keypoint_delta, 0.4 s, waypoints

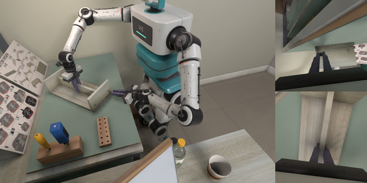R -436 724 795, 0 100 0, 46 0 89, 16. L -184 714 744, -84 30 45, -46 3 -89, 12. Base. Camera 1534, -3 69 72, 100 4 0

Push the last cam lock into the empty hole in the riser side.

R500502501508499512493500484 L501515498499472514488474491 B500500500
